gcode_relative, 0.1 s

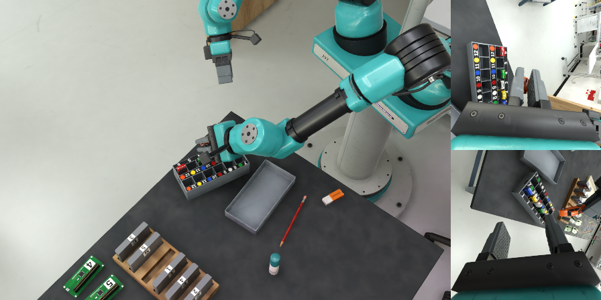R 594 -130 217, 25 58 -77, 46 63 62, 58. L 769 23 213, 43 -68 -60, -25 -73 64, 10. Camera 1121 681 1332, -29 -46 -84, -82 57 -3

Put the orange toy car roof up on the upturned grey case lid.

T1 G91 G1 X3.8 Y8.7 Z2.3 A3.3 B3.3 C-4.9 S58.0
T2 G91 G1 X-13.5 Y10.4 Z3.2 A-3.6 B2.9 C-2.4 S0.0
